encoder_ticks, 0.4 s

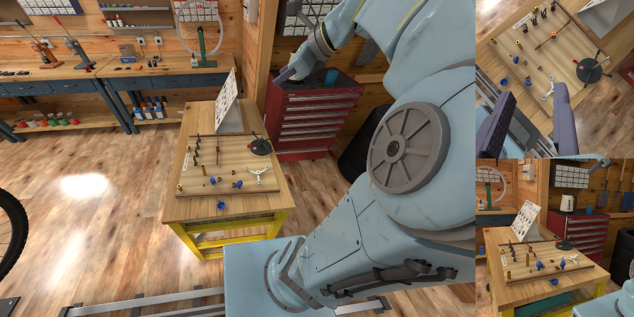R joints 45 -7 24 95 19 89 68, 457 0 505, 50 49 -71, 81 -57 17, 41. Torso joints 535. Base. Camera 18 175 662, 67 -8 -74, -11 -99 0
2564,1966,2319,3129,2260,3060,2822,41,535,0,0,2048

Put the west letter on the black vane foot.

2457,2104,2437,2965,2133,3007,3017,41,535,0,0,2048
